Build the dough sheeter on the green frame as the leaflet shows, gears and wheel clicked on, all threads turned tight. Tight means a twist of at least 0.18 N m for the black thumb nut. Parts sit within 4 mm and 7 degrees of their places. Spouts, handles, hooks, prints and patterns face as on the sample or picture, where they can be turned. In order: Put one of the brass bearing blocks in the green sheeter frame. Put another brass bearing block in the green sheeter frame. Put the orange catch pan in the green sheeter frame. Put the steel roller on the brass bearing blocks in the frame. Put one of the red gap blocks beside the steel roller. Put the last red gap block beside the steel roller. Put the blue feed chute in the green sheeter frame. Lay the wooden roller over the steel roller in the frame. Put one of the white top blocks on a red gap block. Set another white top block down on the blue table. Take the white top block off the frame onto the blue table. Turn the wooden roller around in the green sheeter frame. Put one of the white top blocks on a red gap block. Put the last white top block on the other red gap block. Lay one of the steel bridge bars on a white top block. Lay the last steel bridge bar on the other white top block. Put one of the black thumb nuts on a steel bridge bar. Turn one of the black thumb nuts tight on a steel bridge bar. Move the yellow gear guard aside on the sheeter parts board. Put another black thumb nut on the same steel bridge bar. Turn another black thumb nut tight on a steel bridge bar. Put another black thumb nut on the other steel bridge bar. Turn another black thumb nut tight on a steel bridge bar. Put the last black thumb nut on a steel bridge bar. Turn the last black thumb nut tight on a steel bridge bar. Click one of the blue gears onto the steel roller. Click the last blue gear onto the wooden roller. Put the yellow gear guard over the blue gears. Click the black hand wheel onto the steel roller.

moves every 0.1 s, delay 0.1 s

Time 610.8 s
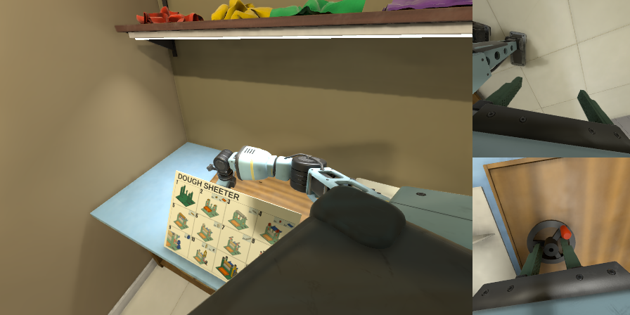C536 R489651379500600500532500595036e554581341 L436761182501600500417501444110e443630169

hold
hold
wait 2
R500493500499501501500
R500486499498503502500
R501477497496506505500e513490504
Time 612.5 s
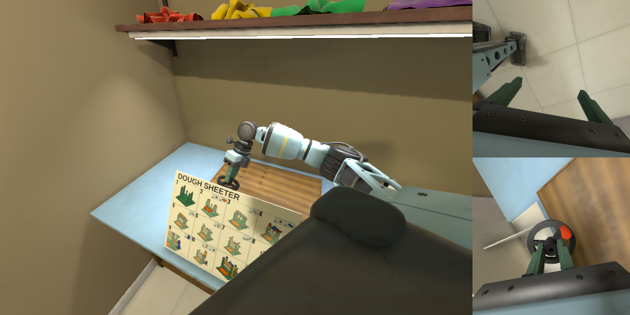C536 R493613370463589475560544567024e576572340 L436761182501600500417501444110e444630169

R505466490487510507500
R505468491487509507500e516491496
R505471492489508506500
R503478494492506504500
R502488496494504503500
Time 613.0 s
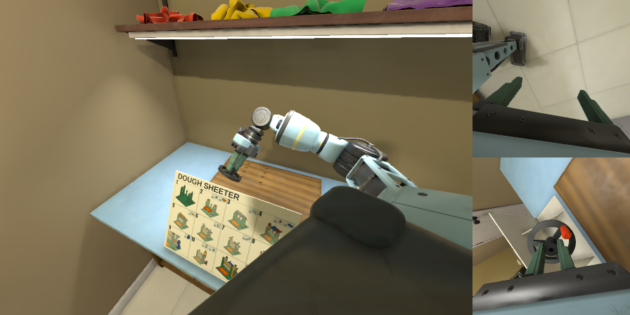C536 R496596365447577464563564544024e585568339 L435761182501600500417501444110e443630169

R501494498
R500498500
hold
hold
B499500499
B495496491
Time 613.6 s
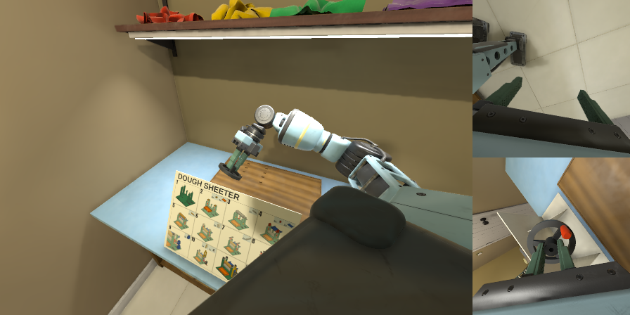C536 R496594364445575463563567540024e586567338 L436761182501600500417501444110e444630169

B487489476
B478482459
B471477445
B466474437
B464473435
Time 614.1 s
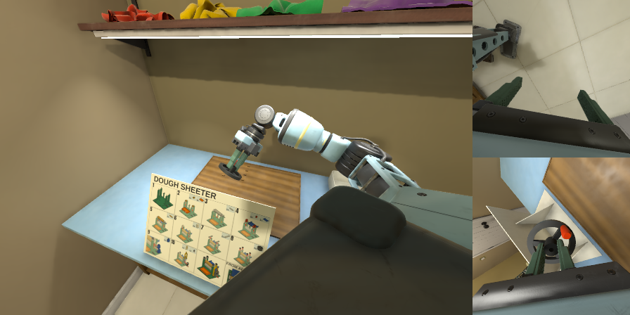C536 R496594364445575463563567540024e587567338 L436761182501600500417501444110e444630169

B466474438
B471477445
B477483457
B486489473
B495495489
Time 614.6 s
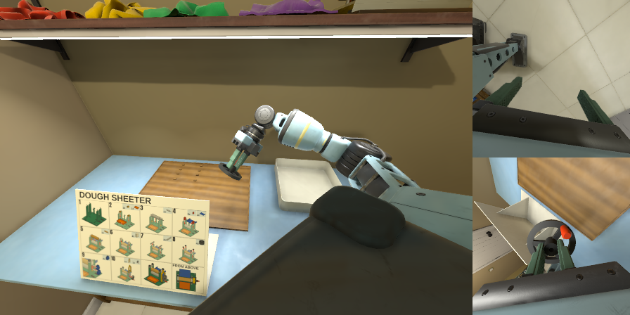C536 R496594364444574463563567540024e585567338 L435761182500600500417500444110e443630169

B498496492
B495490483
B489482471
B485476460
B482471452
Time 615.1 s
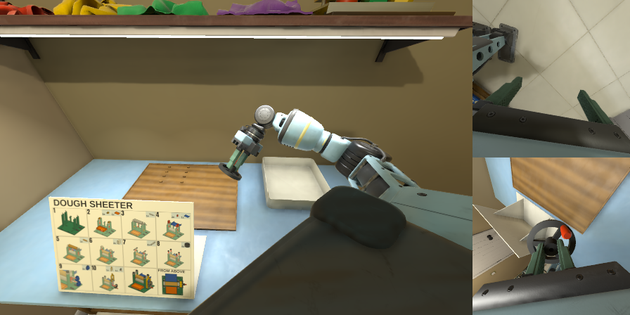C536 R497594364445575463563566540024e588567338 L436761182501600500417501444110e445630169

B480468448
B480468447
B481470448
B483472453
B486477461
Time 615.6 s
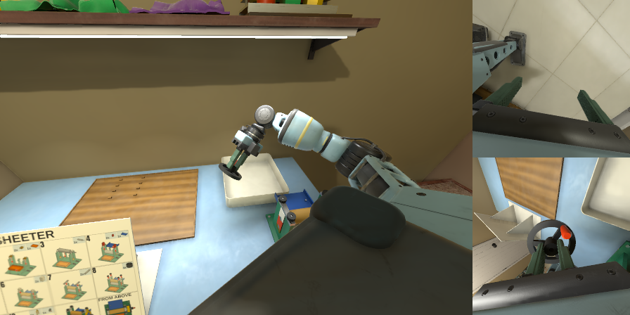C536 R496594364445574463563567540024e586567338 L435761182501600500417501444110e443630169

B489483470
B493489481
B497495492
B499496494
B499491486
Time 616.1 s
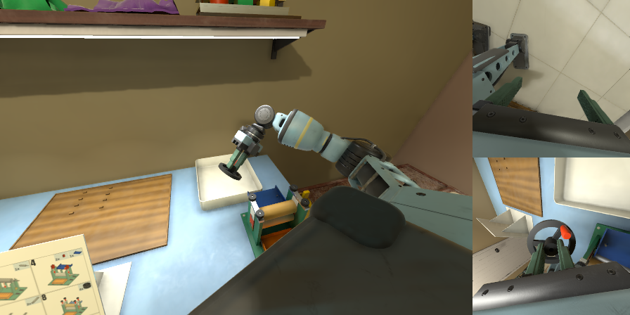C536 R496594364445574463563567540024e586567338 L435761182501600500417501444110e443630169

B497483476
B495476467
B494471459
B493469454
B493467452
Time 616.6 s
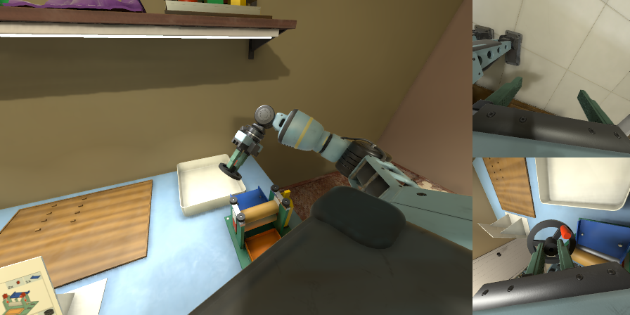C536 R496594364445575463563567540024e586567338 L436761182501600500417501444110e443630169

B493467452
B493468453
B493471457
B494475463
B496481471
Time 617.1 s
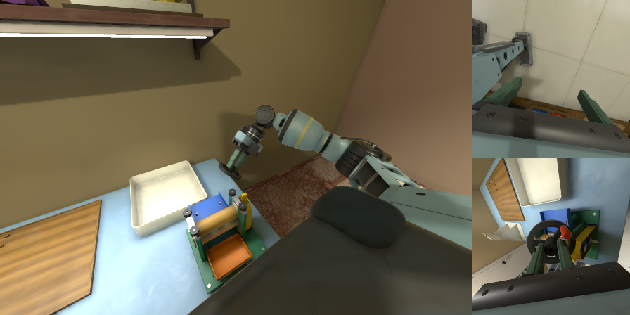C536 R496594364445574463563567540024e586567338 L435761182501600500417501444110e443630169

B498487480
B499493490
hold
hold
hold
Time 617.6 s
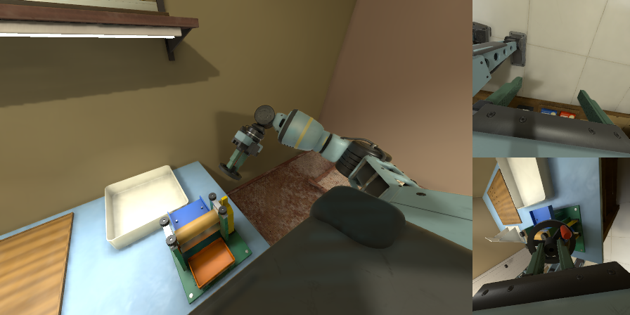C536 R496594364445574463563567540024e586567338 L435761182501600500417501444110e443630169

hold
hold
R501504499498501501500
R502509498495503502500
R504515497491505504500
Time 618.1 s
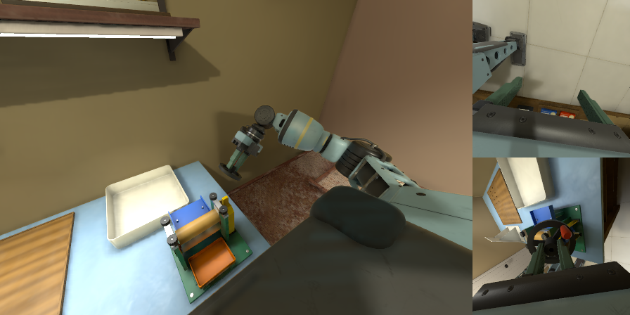C536 R496595364444574462563567539024e587568338 L436761182501600500417501444110e444630169

R506520496488507505500
R507524495486507505500
R507525495485507506500
R507526495484507506500
R507526495484507505500
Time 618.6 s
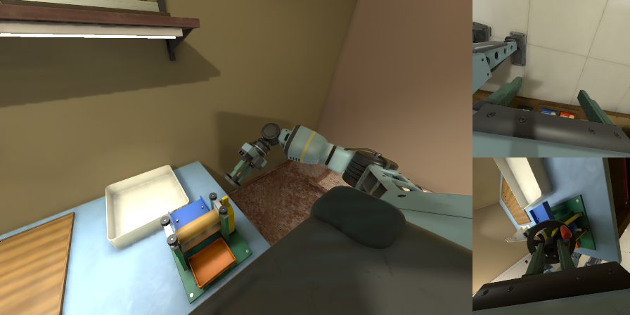C536 R499606362433559454559579515024e592574334 L436761182501600500417501444110e444630169

R507525495484506504500
R507525496483505504500
R507525496483505505500
R507526495483504505500
R508525495483503504500
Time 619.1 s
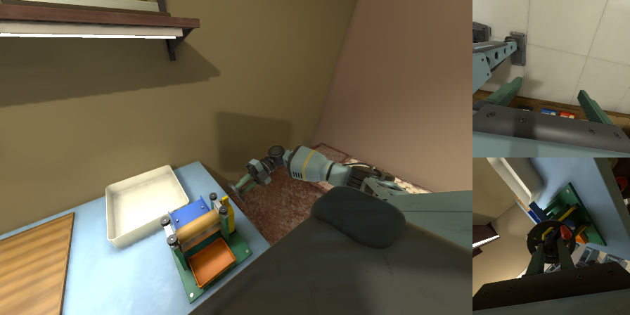C536 R503620359423536447551584483024e592583329 L436761182501600500417501444110e444630169

R507525495483503504500
R506525495483503504500e485526492
R505524494483502504500e480530489
R502522493485501503500e479528490
R498518492487500503500e480522492
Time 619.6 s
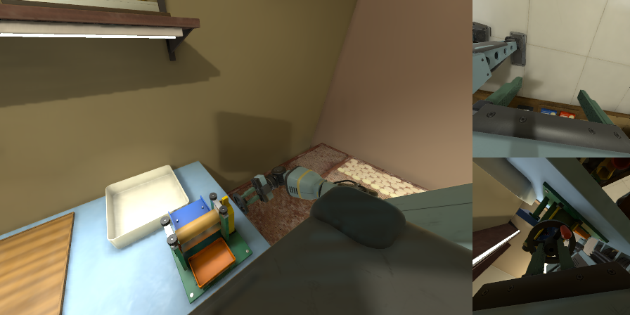C536 R507634357418511444543577453024e585597325 L436761182501600500417501444110e443630169

R496511493491500502500e486514495
R495503495495500501500
R496500497
R497501497499500500500
R498500498
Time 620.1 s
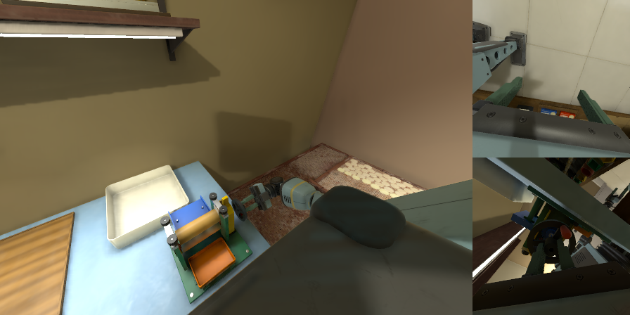C536 R506639353418500443541571442024e579603322 L436761182501600500417501444110e444630169

hold
R499500500
hold
hold
hold
R497499498501500501500
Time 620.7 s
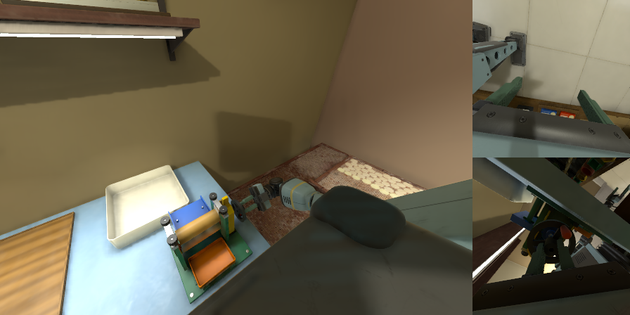C536 R505639353418500443541571442024e579604322 L436761182501600500417501444110e444630169

R495499496502500502500
R495499496
R496500497
Re499505496
R499500499
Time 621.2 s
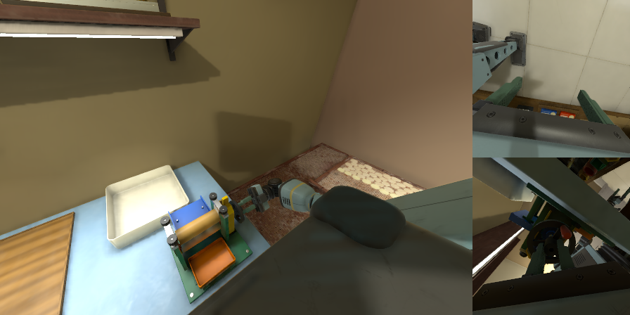C536 R503639351418500443539572443024e579604321 L436761182501600500417501444110e444630169

hold
R499499500
hold
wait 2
R499500499
R498500498501501501500
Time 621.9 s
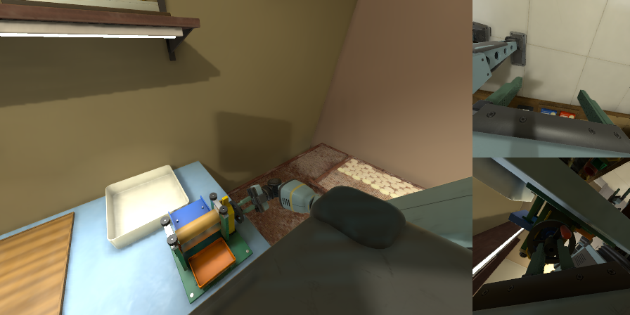C536 R502639351418500443539572443024e579605320 L436761182501600500417501444110e444630169

R496499497
R496499497
R495500497
R496500497
R498500498
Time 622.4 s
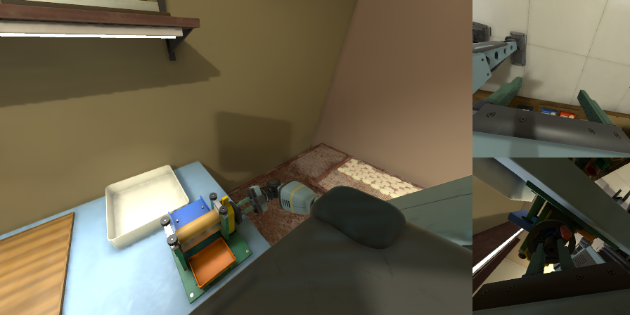C536 R500639350417500444538573444024e579606320 L436761182501600500417501444110e444630169

hold
R500500500
hold
R499500499
R496500497
R494500496
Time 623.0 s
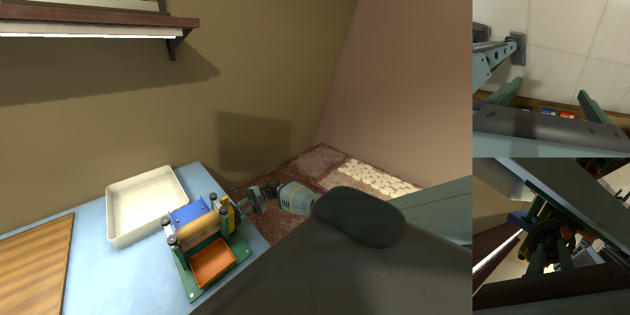C536 R499639349417500444538573444024e579606319 L436761182501600500417501444110e444630169

R494500496
R495500496
R495500496
R494500496
R492500495
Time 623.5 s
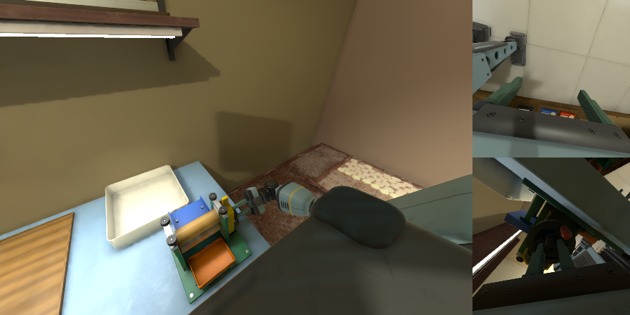C536 R497639347418500443538573443024e579607318 L435761182501600500417501444110e443630169

R491500494
hold
hold
R496500497
R500500500
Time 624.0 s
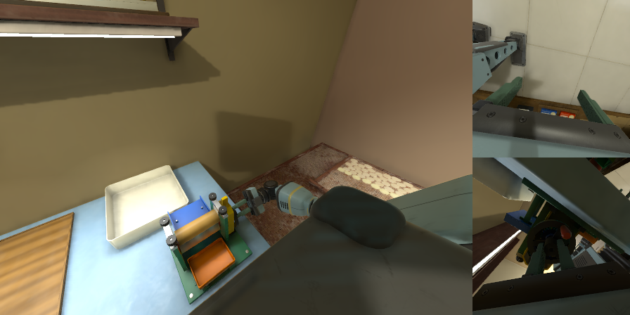C536 R497639347418500443539573444024e579607318 L435761181501600500417501444110e443630169

R502500502
R503500503
R503500503500501500500
R502500502
hold
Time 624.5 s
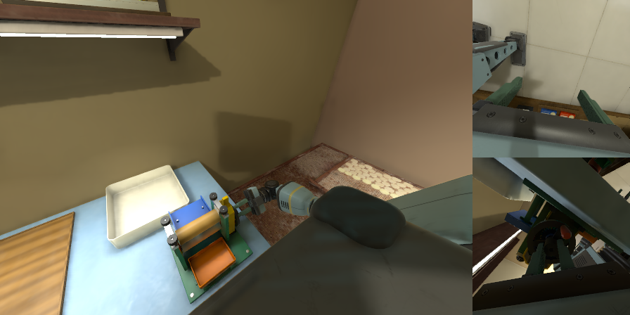C536 R498639348418500443539573444024e579607319 L436761182501600500417501444110e444630169

hold
R502500502500501500511
hold
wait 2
R503500502
R509500506
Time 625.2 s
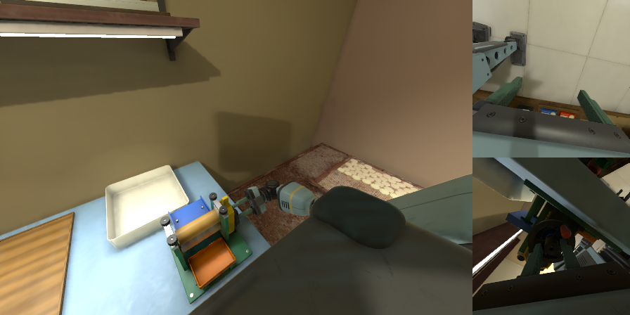C536 R499639348417500444538573443035e580607319 L436761182501600500417501444110e444630169

R517498512
R525495518
R528488519
R525479517
R518478512
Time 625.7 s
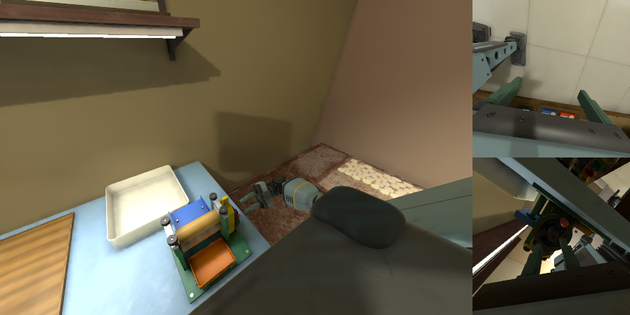C536 R509636355417500444538573443035e581604321 L436761182501600500417501444110e444630169

R510483507
R505490504
R503494502
R502496501
hold
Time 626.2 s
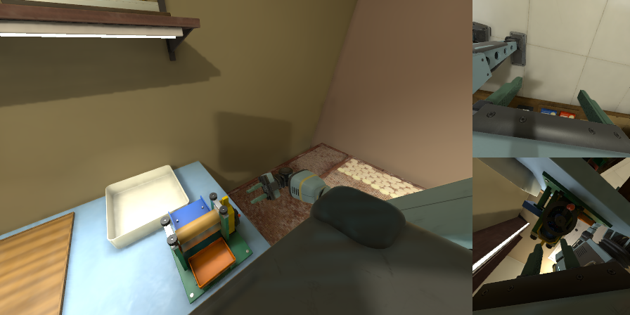C536 R515628359417500444538573443035e585600323 L436761182501600500417501444110e444630169

hold
R500500500
hold
hold
hold
